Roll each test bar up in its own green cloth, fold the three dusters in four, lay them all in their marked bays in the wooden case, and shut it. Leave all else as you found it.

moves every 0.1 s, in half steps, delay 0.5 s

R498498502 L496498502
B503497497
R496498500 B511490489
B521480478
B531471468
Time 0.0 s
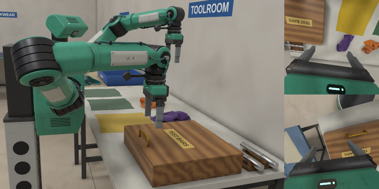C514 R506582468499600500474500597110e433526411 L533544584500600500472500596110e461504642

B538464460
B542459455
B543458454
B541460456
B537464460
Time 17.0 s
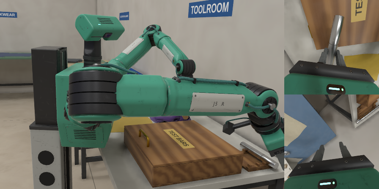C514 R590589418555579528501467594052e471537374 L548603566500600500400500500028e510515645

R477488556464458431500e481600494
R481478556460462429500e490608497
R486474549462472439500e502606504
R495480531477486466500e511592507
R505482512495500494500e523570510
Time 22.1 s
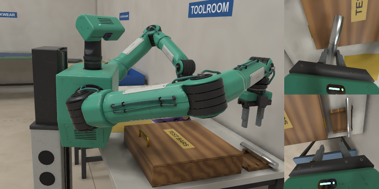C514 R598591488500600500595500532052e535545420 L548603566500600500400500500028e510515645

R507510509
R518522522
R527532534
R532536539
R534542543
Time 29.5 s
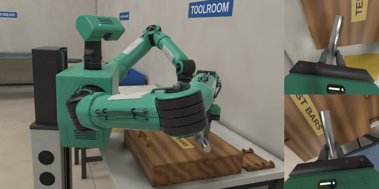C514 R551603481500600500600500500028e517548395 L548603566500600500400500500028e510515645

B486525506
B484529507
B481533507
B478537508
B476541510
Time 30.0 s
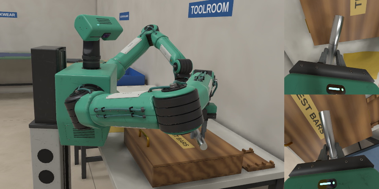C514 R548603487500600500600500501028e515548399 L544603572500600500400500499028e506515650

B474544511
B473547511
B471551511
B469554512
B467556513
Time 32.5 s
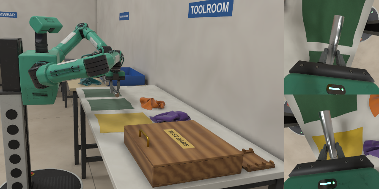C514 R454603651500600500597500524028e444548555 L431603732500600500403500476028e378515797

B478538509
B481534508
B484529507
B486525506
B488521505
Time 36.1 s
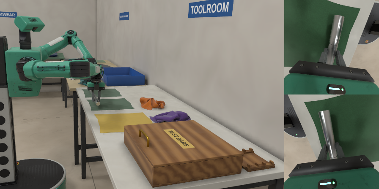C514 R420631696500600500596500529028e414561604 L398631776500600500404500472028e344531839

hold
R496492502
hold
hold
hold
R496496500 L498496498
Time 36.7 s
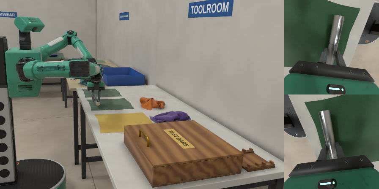C514 R420631696500600500596500529028e414560604 L398631776500600500404500472028e344531839

R496500500 L498500498
R498504500 L498504500
R498504500 L498504500e509520505
R498504500 L498506498e509528509
R498504500 L496506498e507526509
R498502500 L496504500
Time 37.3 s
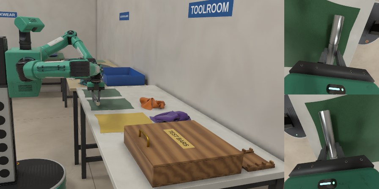C514 R420631696500600500596500529028e414561605 L398632776500600500404500472028e344532839

R498500500 L498498500
L498496500
hold
hold
hold
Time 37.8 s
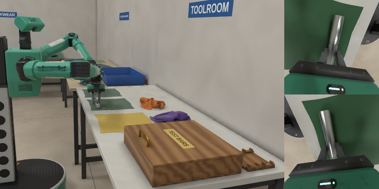C514 R420635697500600500596501529028e415562605 L398635776500600500404500472028e345536840

R496494500 L496494498
R496496500 L496496498
R496496500
L498498500
R498496500
hold
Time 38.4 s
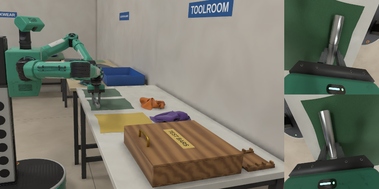C514 R420636697500600500596500529028e415562605 L398636776500600500404500472028e346537841

R498494500500502500509 L498498500500500500509
L498496500
R498500500500500498510 L498500500500500500510
R498500500500500498504 L498500500500500500504
R498498498500500500500 L496498500
R498494498500500500504 L498496500500500500505
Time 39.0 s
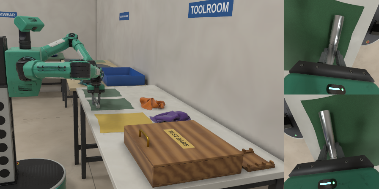C514 R420636697500600500596500529028e415562605 L398636776500600500404500472028e346537841

R498494500500500500510 L498496500500500500510
L498496500
L498496500
hold
hold
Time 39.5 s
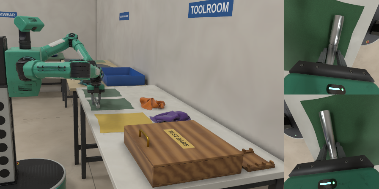C514 R420636697500600500596500528032e415562605 L398636776500600500404500472032e346537841

R498482498 L498482500
R498466500 L498466500
R496454500 L496456498
R496452500 L496454500
R498460500 L498460500
R498472500 L498470498
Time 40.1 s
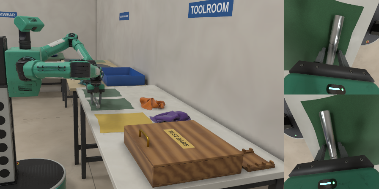C514 R420635697500600500596500528042e415562605 L398635776500600500404500472042e346537841

R498484498500498500500 L499484492500496500500
L500496482500492500497e513490483
R498498498500494500500 L501502468500486500500
R500498496500492500500 L504502451502480500497
R499498494500488500500 L505502439500476500500
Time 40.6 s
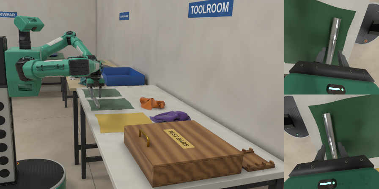C514 R420625697500600500596500528042e414558604 L398625776500600500404500472042e342533842

R497500492500486500497 L506504429500472500500
R497500492500484500500e498498496 L507504421500468500500
R497500490500482500500e495494494 L508504415500464498500
R497498490500480500500e495498490 L506504411500464498500
R497498490500478500500 L506504411500464500496
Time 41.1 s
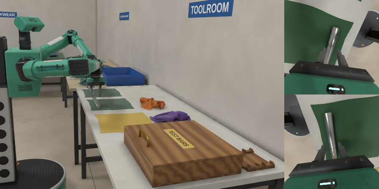C514 R420623696500600500595500533042e413558604 L399624768500600500408500460038e346530836

R497498490500474500500 L506502415498464500500e543492424
R497500488500472500500 L507504421498466500496e538494426
R497500488500472498500 L506504427500470500500
R497500486500472498500 L504504435500474498500
R497498486500468500500 L504502449498478498500
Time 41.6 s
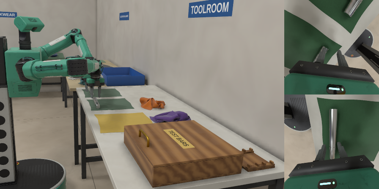C514 R420624694500600500588500548039e412558602 L401626745500600501425501434038e359527819

R497498486498466500500 L501500464498484500500
R497498486498466500500 L500500482500492500500
R497500486500466500500
R497500484500464500500 L498498500
R497498484500464500500
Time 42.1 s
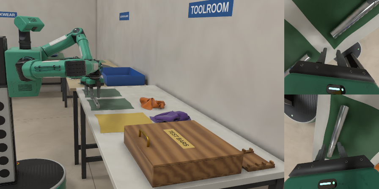C514 R420624690500600501572499569039e410559598 L404627725500600501447501415033e369525800

R499498484500464498500
R499500484500462498497
R496500482498462500500
R496500482498462500500e491500489
R497500484500462500500e489496485
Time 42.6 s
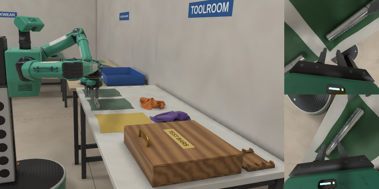C514 R420624686500600500545500589039e408560594 L404627722500600500451500413033e370525795

R497498484500462500500
R496498482500462500500
R496500482500460500500
R497500484500462500500
R497500484498464498500
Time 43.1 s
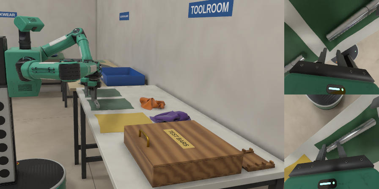C514 R420625681500600500512500599036e405561590 L404627722500600500451500413033e370526795

R497498484498464498500
R497498484500464500500
R497500484500464500500
R497500484500466500497
R499500486498468500500
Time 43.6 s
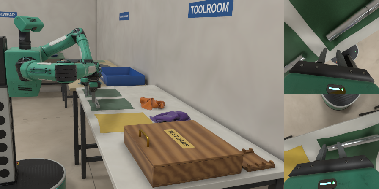C514 R419625676500600501476499597036e402562585 L404627722500600500451500413033e370526795

R499500486498468500497
R497498488500470500500e491496493
R497498488500472500500
R497498488500474498500
R497500488500474498500
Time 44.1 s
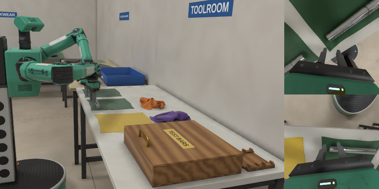C514 R419625672500600501446499584036e398564581 L404627722500600500451500413033e370526795

R497498490500476500500
R497498492500480500500
R497498492500482500500
R497498494500484500500
R497498494500486500500
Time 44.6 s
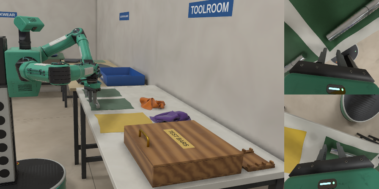C514 R419626668500600500425500566033e395564579 L404627722500600500451500413033e370526795

R498498496498488500500
hold
hold
hold
R498498500
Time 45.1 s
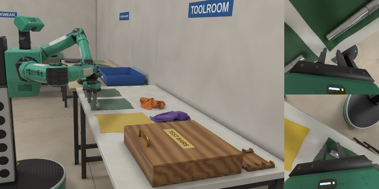C514 R419626666499600501415499552033e393565576 L404627722500600500451500413033e370526795

R498502500500500498497 L498502502500498500497
R500510500 L498508502500496500497
R502518502500502500500 L500514502500496500500
R504522502 L502518502500496500500
R504522500 L502520502500494498500
R504522500 L502520502500494498500
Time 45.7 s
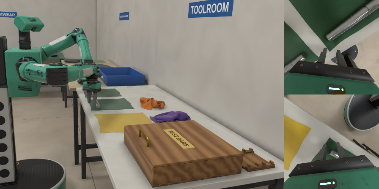C514 R419626665499600500412500548032e393565576 L404627722500600500451500413033e370526795

R502520500500502500497 L500516502500494500500
R502516502 L500514502498496500497
R502510502 L500510502
hold
hold
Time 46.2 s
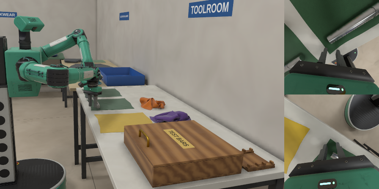C514 R420632665500600500413500549030e394567577 L405632722500600501455501411030e372527794

hold
hold
hold
R498502500 L498502500
R498506500 L496506500
R498506500 L496506500
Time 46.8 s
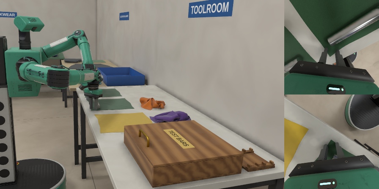C514 R421635665499600500413500550027e394568577 L405635722500600500457500410027e373529794

R498504502 L498506502
R496502502
hold
hold
R498502500500500500495 L498502502500498500496
hold
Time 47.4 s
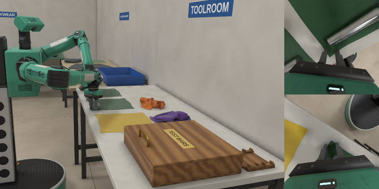C514 R421636665499600500413499550027e394569577 L405636722500600500457500410027e373530794

hold
hold
R498502500500500500495 L498502500500502500495
hold
hold
R498502500500500500495 L498502502500500500495
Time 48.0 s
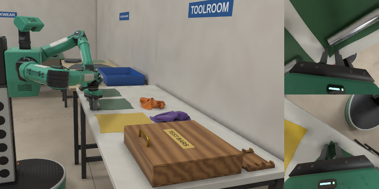C514 R421636665500600500413500550022e394569577 L405636722500600500458500409023e373530794

hold
R498502500498500500496 L496502502500500500496
hold
hold
hold
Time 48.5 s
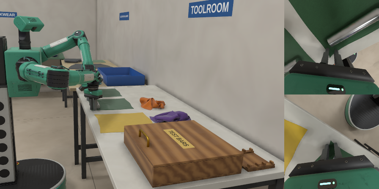C514 R421636665499600500413499550018e394569577 L405636722500600500457500410018e373530794

R498502500500500500497 L498502502502500500497
hold
R498502500500500500505 L498502502500500500504
hold
R498502500500500498495 L496502502500500500495
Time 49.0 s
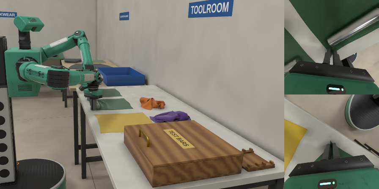C514 R421636665499600500413499550009e394569577 L405636722500600500457500409009e373530794

hold
hold
hold
hold
hold
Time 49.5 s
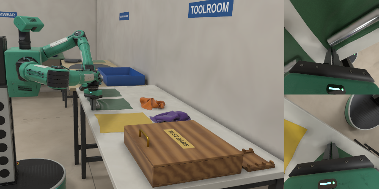C514 R421636665499600500413499550005e394569577 L406636722500600500458500409005e373530793

R500496500 L498496502
R502490502 L500490504
R502482504e505488506 L502484504
R502478504 L502478502
R502478504 L502478502
R502482504 L504482504
R504484504 L504484504
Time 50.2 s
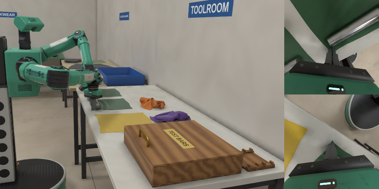C514 R421636665500600500413500550000e394569577 L406636722500600500458500409002e373530793

R506486501 L504486504
R506486501 L506488503
R504488504 L506488503
R504488504 L506488503
R506488503 L506490503
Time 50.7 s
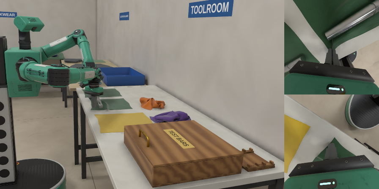C514 R423631666500600500413500550000e395566577 L407632723500600500458500409002e372528795

R508490503 L506492503
R508492503 L506492503
R509492505 L508492503
R510492505 L512492505
R512492505 L514494505
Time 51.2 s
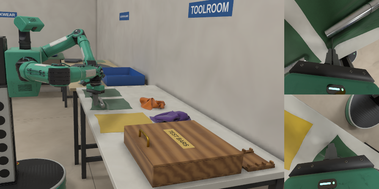C514 R425628666500600500413500550000e395566578 L409629723500600500458500409002e371528796

R514494505 L514494505
R515494507 L514494505e504504496
R514494505 L515494507e502502496
R512494505 L510496505
R508496503 L506496503
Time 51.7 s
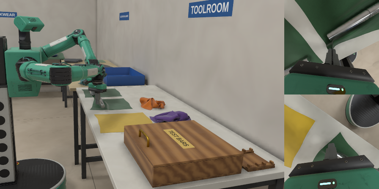C514 R428627667500600500413500550000e396565579 L412627724500600500458500409002e371528796

L502496502
R498498502 L500498502
hold
hold
hold
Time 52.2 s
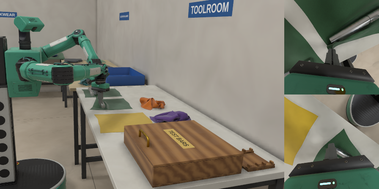C514 R432626668500600500413500550000e398565581 L416626725500600500458500409002e371528796

R498498500
R492500503500504500514
R482504506500512500500
R472508506500518500528
R467510509500522500500
R467512509500522500514e502498504
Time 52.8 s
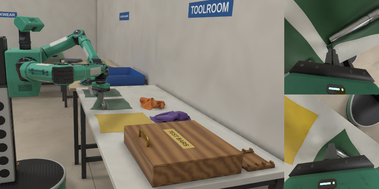C514 R433626668500600500413500550000e399564582 L417626725500600500458500409002e372528796

R469512509500520500500
R475512508500518500500
R480516506500514502500
R486516505500510500500
R486516505500508500500
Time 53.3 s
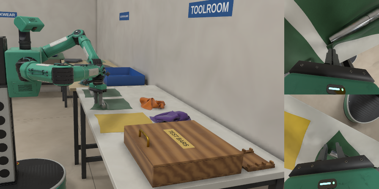C514 R427628670500600500421500561038e398565581 L417626725500600500458500409002e372529796

R488514503500508500500
R490512503500506500500
R494508503
hold
hold
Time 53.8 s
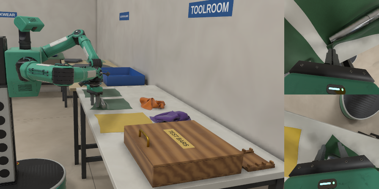C514 R422632671500600500430500572042e399566582 L417626725500600500458500409002e372528796

hold
hold
R498502500
R498506500
R498506500
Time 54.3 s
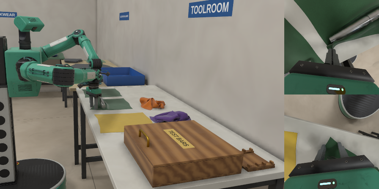C514 R421635672500600500433500574042e399567582 L417626725500600500458500409002e372528796

R498504502
R496502502
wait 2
R498502500500502500493
hold
R496502502500500500500
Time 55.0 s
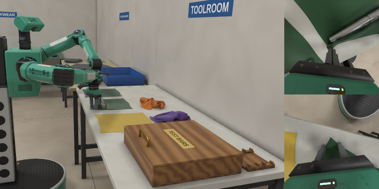C514 R421636672500600500433500574042e399567582 L417626725500600500458500409002e372528796

hold
R496502500500500500496
R496502500
R496502502500500500494
R494502505
